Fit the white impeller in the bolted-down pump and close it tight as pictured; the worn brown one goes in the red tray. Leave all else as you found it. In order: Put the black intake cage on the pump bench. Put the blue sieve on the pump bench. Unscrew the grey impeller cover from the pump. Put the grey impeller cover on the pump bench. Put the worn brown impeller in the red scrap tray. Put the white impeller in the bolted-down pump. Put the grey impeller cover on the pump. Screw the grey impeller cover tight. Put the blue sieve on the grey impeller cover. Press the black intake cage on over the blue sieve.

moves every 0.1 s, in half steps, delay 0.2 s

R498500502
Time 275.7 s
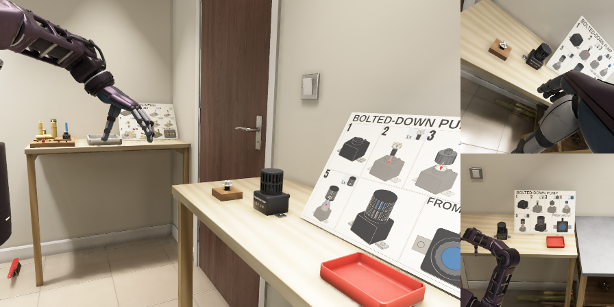C509 R443517430500600500598500518081t513490603i518589604m503590605r489590602l476588586e406472358

hold
Ri501500500r500491501l500498501
Rm501500500r500464495l502480506
R500500502i502500500m502500500r502447473l505455497
Rr502458456l506449473
Rl503469461
Rl502491469
Rl500500489
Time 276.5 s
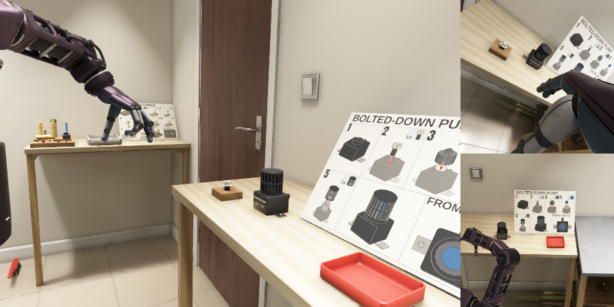C509 R443517430500600500598500518081t513490603i520589604m505590605r491534568l482535573e406472358

Rr500500496l501500496
Rr500500498 B503501500
Rr500500498 B512502500
Rr500500499l500500499 B524505500
B536507500
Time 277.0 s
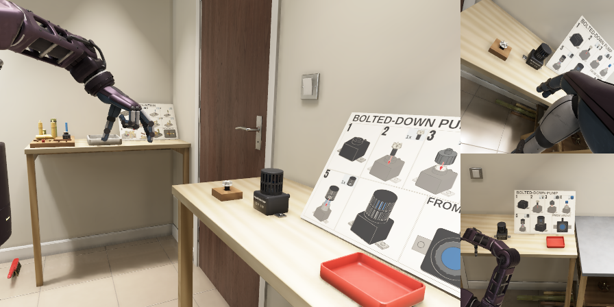C509 R444517430500600501598500518081t513489603i520589604m505590605r491533557l482533551e408472359

B546509500
B553511500
B558512499
B562513499
B563513500
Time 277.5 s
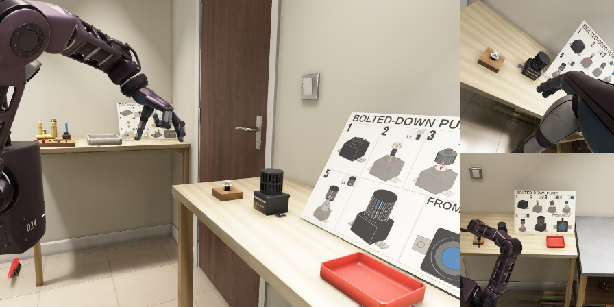C509 R466517439500600500598500518081t513489603i520589604m505590605r491533556l482533550e432472369

B562512500
B558511500
B551510499
B543509499
B533507500
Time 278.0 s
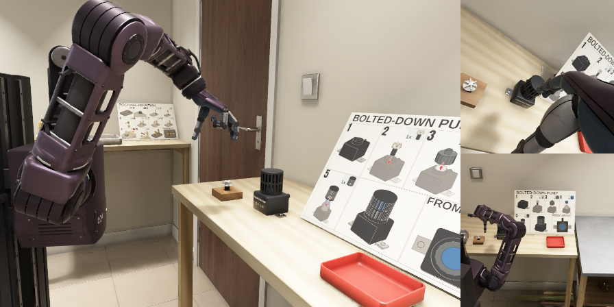C509 R498517451500600500598500517081t513489603i520589604m505590605r491533556l482533550e463472380

B522505500
B510502500
hold
hold
hold
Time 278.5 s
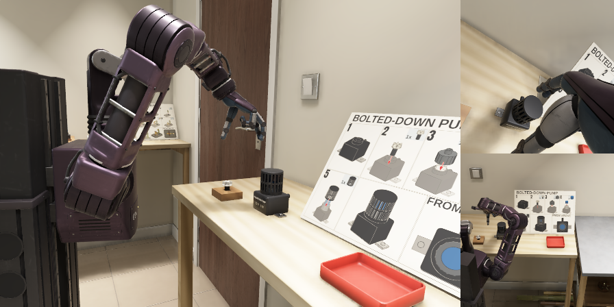C509 R510517456500600500598500517081t513489603i520589604m505590605r491533556l482533550e472472384

hold
hold
hold
hold
hold
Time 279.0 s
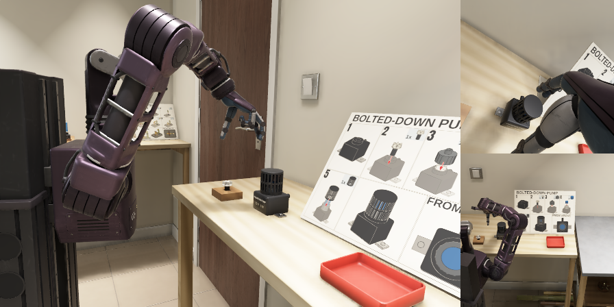C509 R510517456500600500598500517081t513489603i520589604m505590605r491533556l482533550e472472384

R500502502e502492500
Re504484500
Re506476500
Re506472500
Re508466502
Re508462504
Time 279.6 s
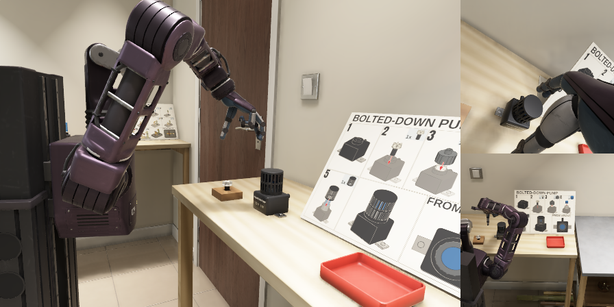C509 R510517456500600500599500517081t513489603i520589604m505590605r491533556l482533550e473468384

Re510462503
Re510462505
Re510462505
R498500502e510462507
Re508466508
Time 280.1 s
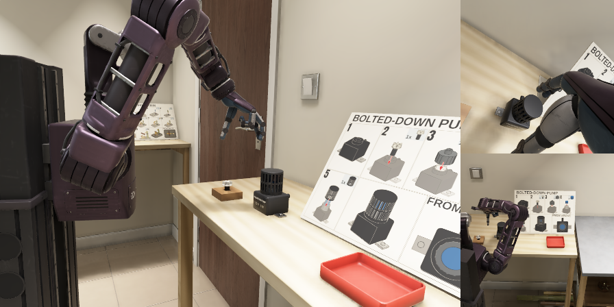C509 R510517456500600500598500517081t513489603i520589604m505590605r491533556l482533550e476458385

Re508472508
R498498502e506478506
Re504484504
hold
hold
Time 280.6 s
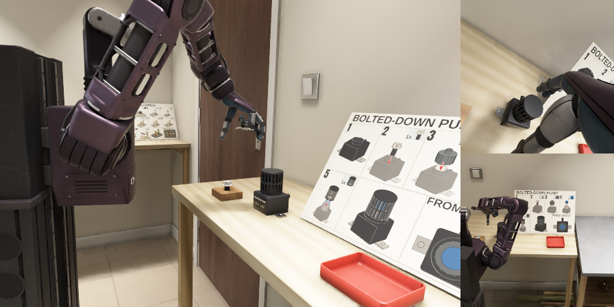C509 R510517456500600500598500517081t513489603i520589604m505590605r491533556l482533550e477451387

hold
hold
R510502499500496500500t500505501i500496501m500495500
R520508497500490500500t500511503i500492502m500494501r500501499l500500499
R534516494498482500500t500503501i500497501m500496500l500501500
R546522491500476500500l501500500
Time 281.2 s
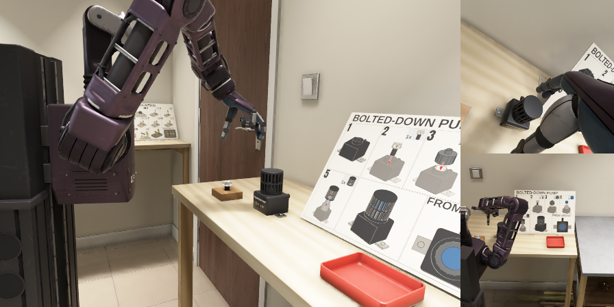C509 R511518455500600500598500520078t513494605i520585605m505586606r491534556l482533550e479452386

R560530491500468500500
R567536488500464500500e548548461
R565538488500464500500e544548467
R556536491500468498500
R538532494500476498500
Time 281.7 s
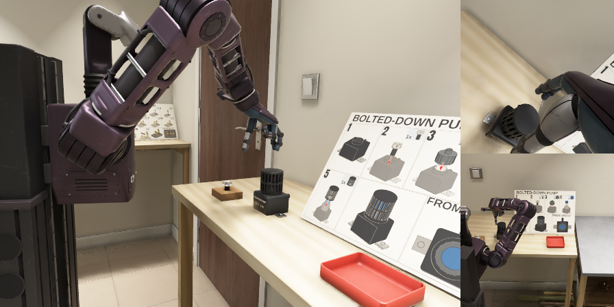C509 R526525453499600500589501545078t513494605i520585606m505584605r491534555l483533550e490463378

R522526497500482498500
R510516499502490500500
hold
hold
hold
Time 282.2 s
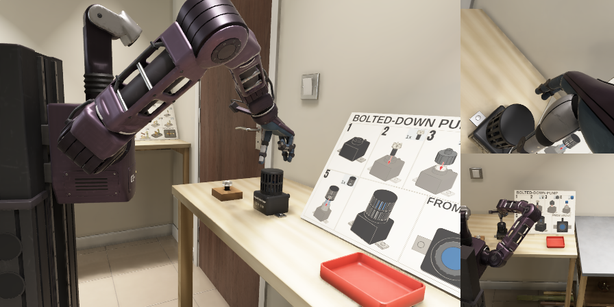C509 R532531451500600500582500557078t513494605i520585606m505584605r491534555l483533550e494469375

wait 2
R496498502
hold
R496498504
hold
R498498502
hold
R496504502
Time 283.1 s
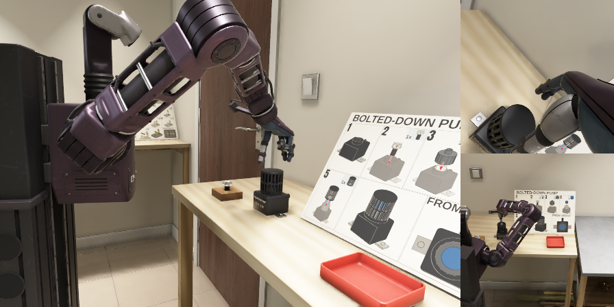C509 R532531452500600500582500557078t513494605i520585606m505584605r491534555l483533550e494469375

R494516502
R494528502t500505500i500496500m500495500
R494538502
R496542502m500495500e511510509
R498540502t500503500i500497500m500496500
R498530502t500503500i500497500
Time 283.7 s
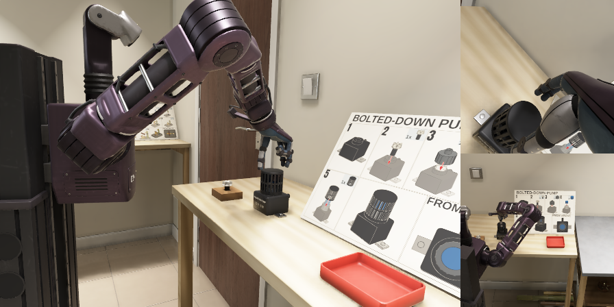C509 R531537452500600500582500557070t513498605i520581606m505580605r491534555l483533550e496471376

R498520500t500506501i500498500m500497500
R498510500t500501500i500498500m501500500
Rt500508500i500497500m500496500r500500499
Rt501517499i500492500m500491499r500500497l500500498
Rt501523498i499490500m499488498
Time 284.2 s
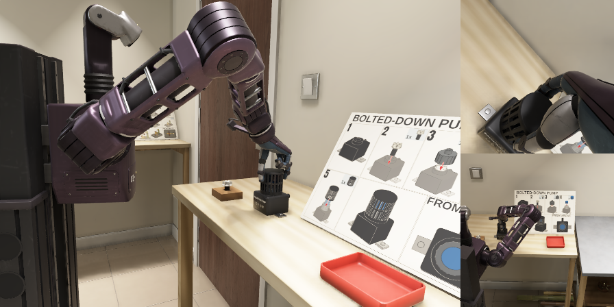C509 R531543452500600500582500557062t513502605i520577606m506576605r491534555l483533550e498473377

Rt501519499i499493501m500492499l500500498
Rt502524497i499493500m500490498r500500498l501500498
R500496504r500500498
R500490504t502528495i500490499m500487498r500500498l500500498
R500476504r500500498l500500498
R500462502i499489499m500485498r500500498
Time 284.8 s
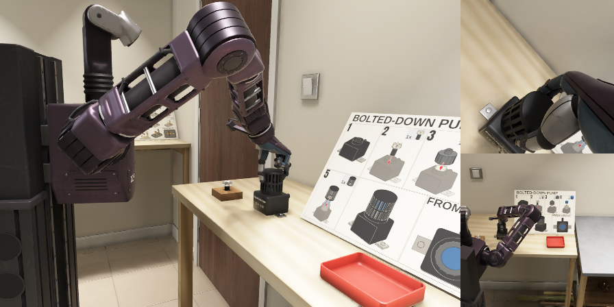C509 R530543451500600500582500557052t512507605i519571606m505572605r492534551l483533546e498472377

R500446502i499488499m500485497r500500498l500501498
R500430502r500501498
R503434482e475480477
R511454447e473496447
R519486417e476518425
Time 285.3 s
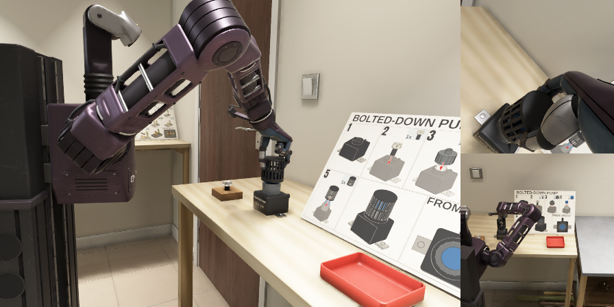C509 R531530452500600500582500557051t513508605i520572606m505572605r492534548l482534544e493468374

R522518405e483540417
R520540405r500501499l500501499e491562416
R521554411e493574420
R519562415e492582426
R517568419e486576435
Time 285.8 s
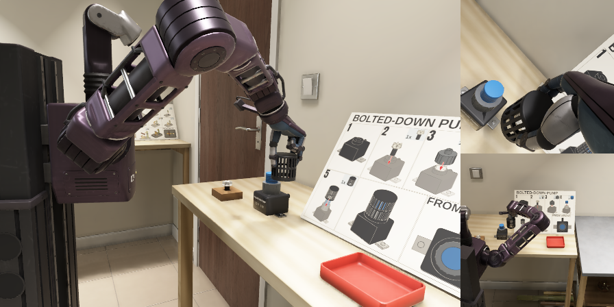C509 R536532430500600501582500557051t513508605i520571606m505572605r492535548l482534543e489479354

R516568427e483570445
R513562443e486562459
R508556459
R505548476
R501536490
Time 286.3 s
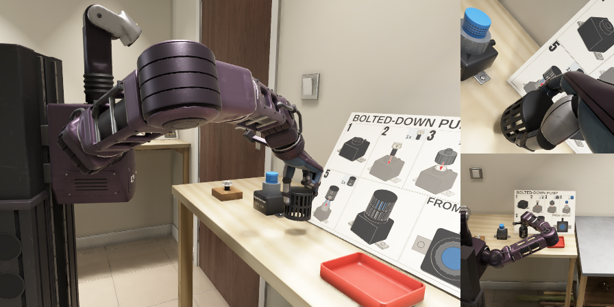C509 R541548412500600501582500557051t513508605i520571606m505572605r492535547l482535543e486496342

R500522498
R498512502
hold
hold
hold
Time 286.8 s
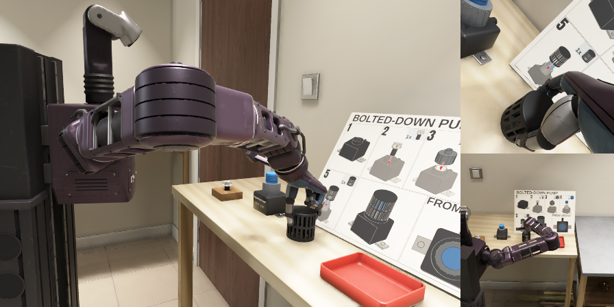C509 R541555410500600500582500557051t513508605i520571606m505572605r492535547l482535543e487498341

R500500502498498500500t500514499i499494500m500492499
Rt500501500i500499500m500499500
R498500502500498500500t500498500i500502500m500502500
Rt500497500i500504500m500504500
Rt500490500i500511500m500511500r500500501l500500501
R500496502t500489500i500511500m500511500r500498503l500498504
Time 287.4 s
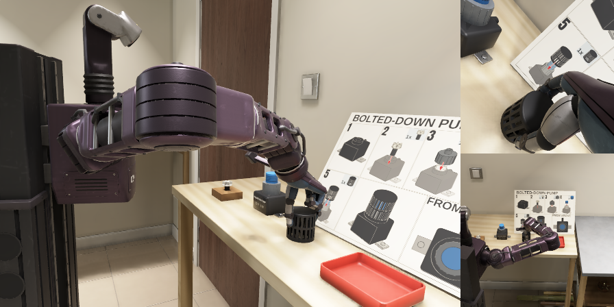C509 R541555410500600500581500558057t513505605i520574606m505574605r492535547l482535543e487499341

R500488502t500493499i500506499m500507500r500499505l500499503
R498476502t500505500i500496500m500493500r500499507l501499506
R498462502t500511500i500490500m500488500
R496450506t500511500i500490500m500488500
R494444526t500508500i500491500m500495500
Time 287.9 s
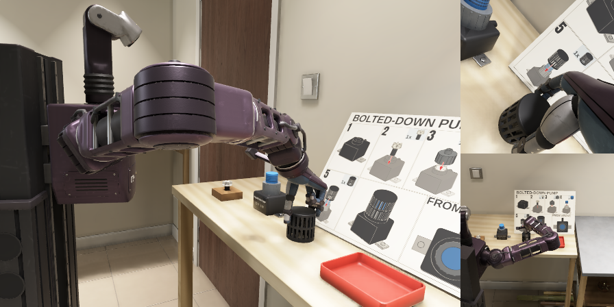C509 R541551410500600500581500558064t513501605i520578606m505576605r492534554l482533549e486497341

R487444551t500502500i500498500m500496500
R482450573t500503500i500498500e525454543
R479456585t500501500i500501500e529450554
R477462591t500510499i500496499m500495499r500500498l500500499e532450562
R477464593t500501500i500500499m500498500r499500500l500499500
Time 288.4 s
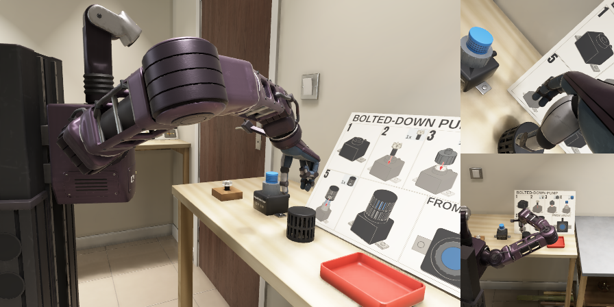C509 R538539423500600500581500558049t513509605i520571606m505569605r492534555l482533550e490488349

R477468591t501511498i500494499m500495499r500500499l500500499
R477476585500502500500t500496500i500501500m500503500r500500501l500500501
R478482577i500501500
R484488567i500502500
R487496551e511484543
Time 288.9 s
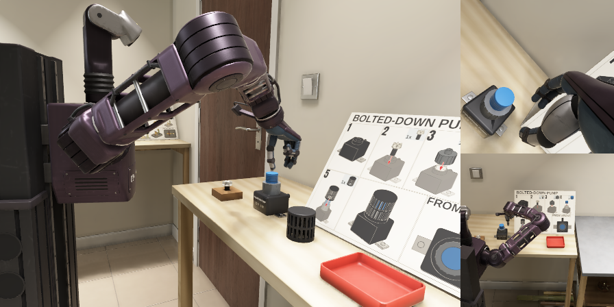C509 R533532444500600500582500558043t513512604i520569605m505568605r492534555l482533550e497479365

R490504535e506488530
R493504518
hold
hold
hold
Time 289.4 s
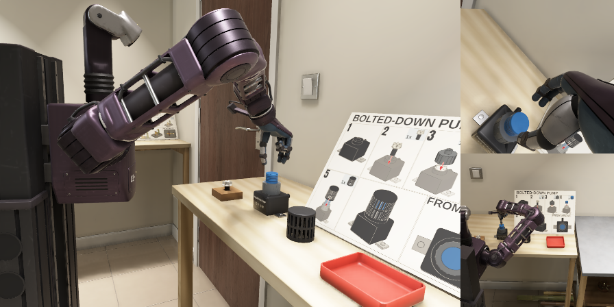C509 R531532452500600500582500557047t513510605i520569605m505569605r492534555l482533550e498476372

R498508502
R498520502
R500532502
R500536502t500505500i500495500m500495500
R498534502
R498528502
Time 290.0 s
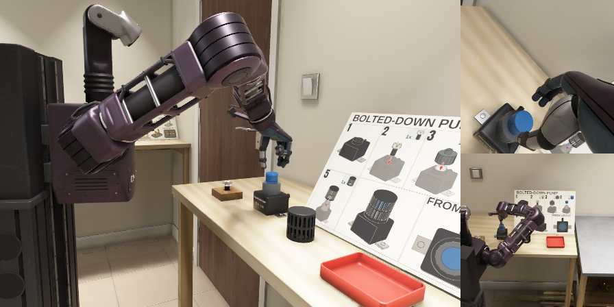C509 R531536452500600500582500558047t513510605i520569605m505569605r492534555l482533550e500479373

R498520502t500505499i500498500l500500499
R498514500t500500499i500501500l500500499
R498506500t500507499i500497500m500497500r500500499
Rt500499500i500499500m500499500r500500501l500500501
Rr500500501l500500501
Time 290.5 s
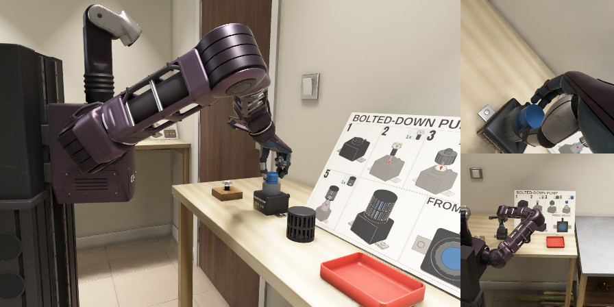C509 R531542452500600500582500558036t513516604i520564605m505564605r492534555l482533550e502481373

Ri500495500m500495500
Rt500501500i500498500m500499500
Rt500508500i500497500m500497500r500500498l500500499
Rt500510500i500496500m500496500r500500499
Rt500498500
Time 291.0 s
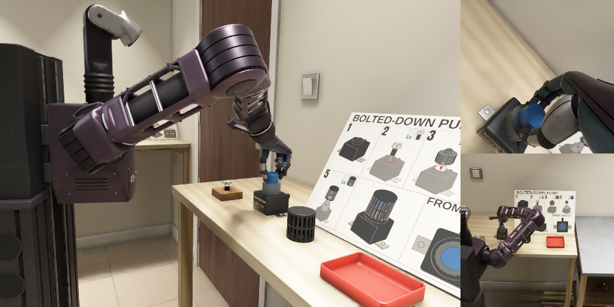C509 R531542452500600500582500558031t513517604i520560605m505561605r492534556l482533550e502481373

Rt500497500i500498500m500496500
Rt501506499m500499499
Rt501517497i499495499m500497499r500500498l501500499
Rt502521495i499493498m500495498l501500498
Rt501518495r500500497
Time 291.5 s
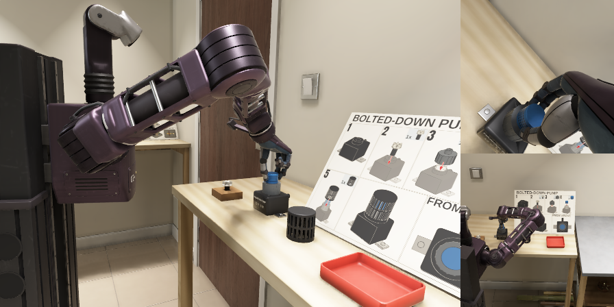C509 R531542452500600500582500558026t513518604i520557605m505557605r492534555l482533549e502481373

Rt502518495i499491497m500493497l501500498
R500492504t502519494m500492497r500500498l500500498
R500482502t502519495r500500498
R498470494m500493498r500500498l500500498
R495466482r500500498
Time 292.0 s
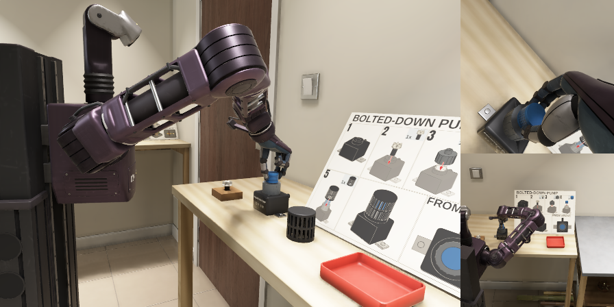C509 R531541452500600500582500557025t512519604i520557605m505557604r492534551l482533546e501480373

R490478459e475492457
R486498439r500501498l500501498e470504440
R483522423e470522426
R483542421e471538424
R486562427e478548433
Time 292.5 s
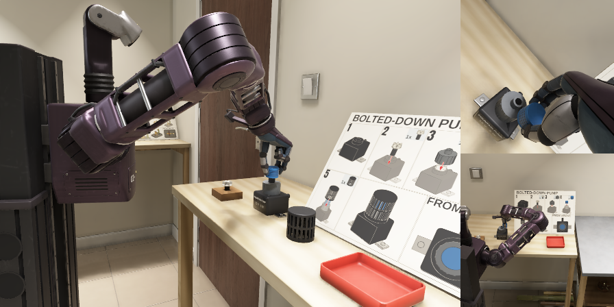C509 R529538440500600500582500558025t513520604i520558605m505557605r492534548l482534544e496481361

R489572441m500492497r499501499l500501499e485550445
R490572459e492546460
R492568474e501544480
R495558488e506534492
R498546498
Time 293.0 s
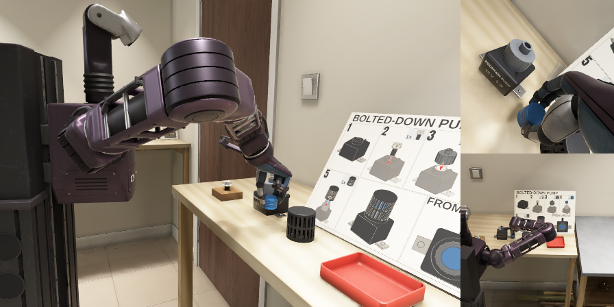C509 R527554426500600500582500557025t513520604i520558605m505557605r491535547l482535542e493492349

R498528502
R498514502
R498506500
hold
hold
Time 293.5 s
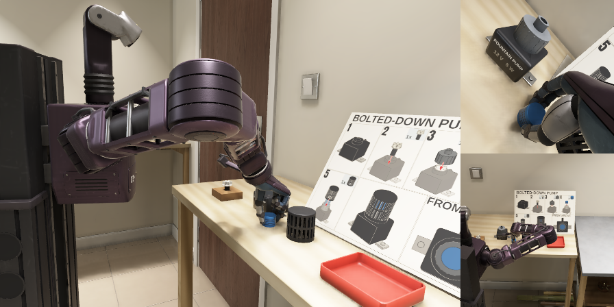C509 R526562426500600500582500558025t513520604i520558605m505557605r491535547l482535542e494496349

hold
Rt501510498i499495499m500496499
R500500502500498500500t499500500i500499500m500499500
Rt500498500i500502500m500502500
R500498502t500500499i500501500m500501500
R498488502t500499500i500503500m500503500
R498476502500502500500t500496500i500504500m500505500
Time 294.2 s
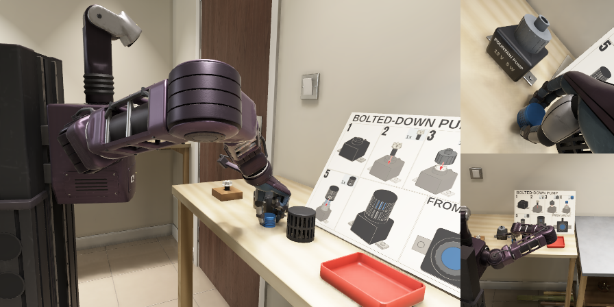C509 R526562426500600500581500558028t512518605i520559605m505558605r491535547l482535542e494496349

R498462506500518498500t500483500i500517500m500517500r500500501l500499501
R501454512500538500500t500485500i500515500r500499505l500498504
R503450524500558500500m500511500r500499504l500499503e523454553
R504454532498570500500l501499505e533444578
R504460540498576500500r500500504e532432600
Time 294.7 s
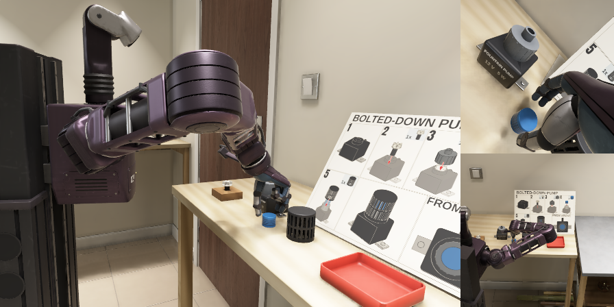C509 R527554427500600500590500544058t512504604i520575605m505574605r491534550l482533545e495490354

R507464544500578500500l501500503e517418619
R507466544500578498500r500500503e498406632
R507466546498578498500l500500501e482408639
R507468546498578500500e470420644
R507470548500578500500e462438640
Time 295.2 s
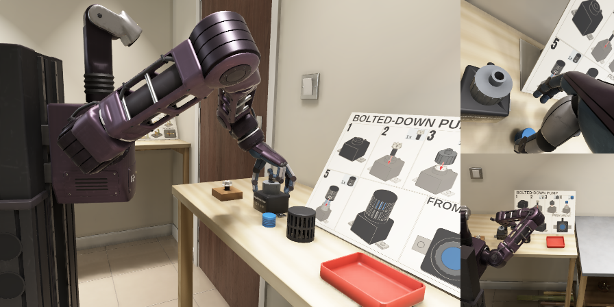C509 R528545436500600500598500480062t512502604i520576605m505576605r491534555l482533549e498470383

R507472548500578498500e466462632
R507476550500576498500e475488618
R507488544500566500500e482504601
R504498536500554500500e481508587
R501500522500532500500e485506557
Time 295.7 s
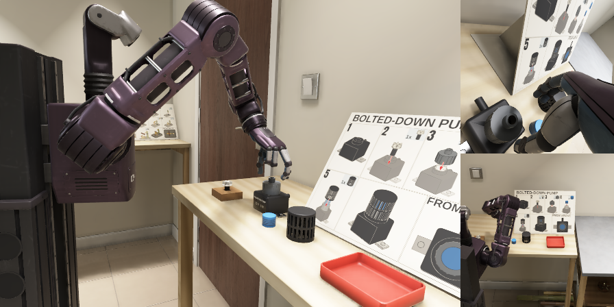C509 R530538448500600500564500423062t512502604i520576605m505576605r491534555l482533550e490462414

hold
R498500500
hold
hold
hold
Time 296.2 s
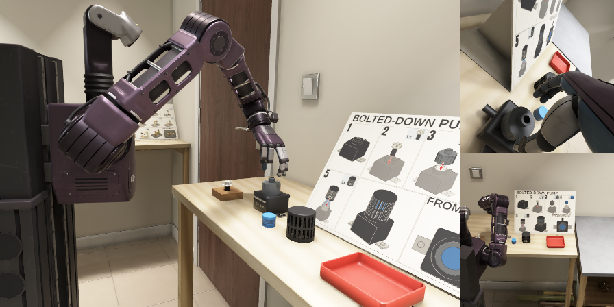C509 R531538452500600500548500412062t512502604i520576605m505576605r491534555l482533550e488463421

hold
R500500498
hold
hold
hold
R498508502
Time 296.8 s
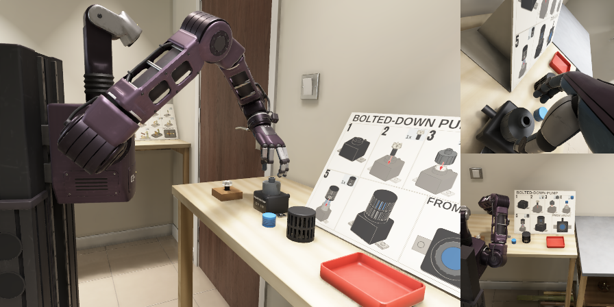C509 R531538451500600500548500412062t512502604i520576605m505576605r491534555l482533550e488463421

R496518502t500506500i500495500m500495500e512512499
R496530500e522520497
R498536500t500502500i499498500m500499500e526524496
R498536500t501510500i499494500m500496499r500500499l500500499e522522499
R498530500t500501500i500499500m500499500r500500501l500500501e518520499
R498520500r500500501e512514499
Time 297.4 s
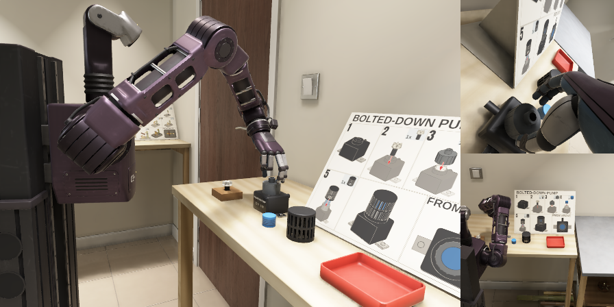C509 R531544451500600500548500412054t512506604i520572605m505573605r491534555l482533550e493467420

R498512500l500500501e508510500
hold
hold
hold
Rt500512500i500487500m500488500
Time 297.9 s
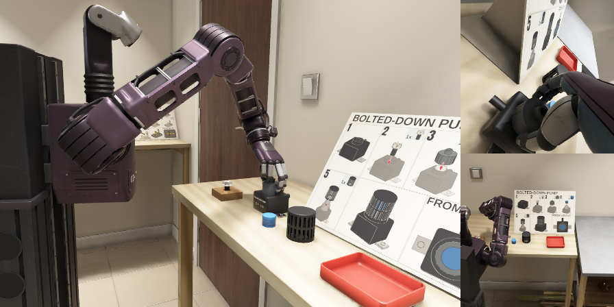C509 R531548451500600500548500412051t513507604i520571605m505572605r491534556l482533551e494469420

hold
Rt500508500i500488500m500488500
Ri499498499m500498498r500500499l501500499
R498500502t502522496i498492498m500492497r500500498l501500498
Rt503535489i498486496m500486494r500500497
R498500502500478500500t503537488i498483496m499484495l501500498e507500482
